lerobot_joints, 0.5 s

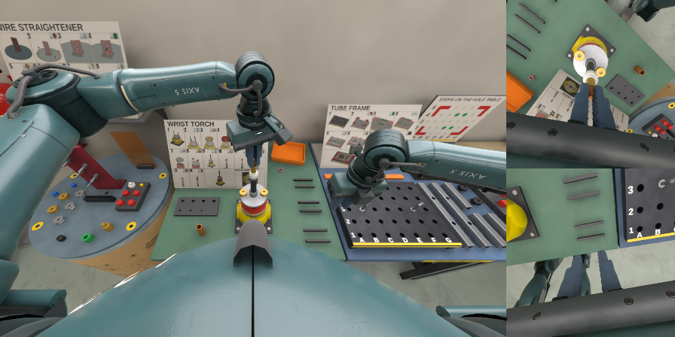R joints 80 66 -93 129 -101 83 61, 344 -244 221, 1 1 -100, 5 -100 -1, 22. L joints 93 15 -86 97 -87 94 -73, 415 -2 323, 0 0 -100, -42 91 0, 8. Torso joints 498. Base. Head 0 49. Camera 107 0 643, 66 0 -75, 0 -100 0
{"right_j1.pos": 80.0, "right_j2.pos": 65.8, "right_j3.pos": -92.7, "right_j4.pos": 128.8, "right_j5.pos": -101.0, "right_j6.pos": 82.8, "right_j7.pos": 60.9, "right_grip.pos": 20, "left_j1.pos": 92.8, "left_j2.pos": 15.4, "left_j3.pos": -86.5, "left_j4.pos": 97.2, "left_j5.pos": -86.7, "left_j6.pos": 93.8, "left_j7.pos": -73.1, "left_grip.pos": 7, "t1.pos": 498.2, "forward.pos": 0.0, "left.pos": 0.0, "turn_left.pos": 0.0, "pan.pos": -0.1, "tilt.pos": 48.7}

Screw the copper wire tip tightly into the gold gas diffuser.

{"right_j1.pos": 80.1, "right_j2.pos": 65.8, "right_j3.pos": -92.7, "right_j4.pos": 128.9, "right_j5.pos": -100.9, "right_j6.pos": 82.9, "right_j7.pos": 60.9, "right_grip.pos": 20, "left_j1.pos": 92.8, "left_j2.pos": 15.3, "left_j3.pos": -86.3, "left_j4.pos": 97.1, "left_j5.pos": -86.7, "left_j6.pos": 94.2, "left_j7.pos": -134.8, "left_grip.pos": 0, "t1.pos": 497.5, "forward.pos": 0.1, "left.pos": 0.0, "turn_left.pos": 0.0, "pan.pos": -0.1, "tilt.pos": 48.6}
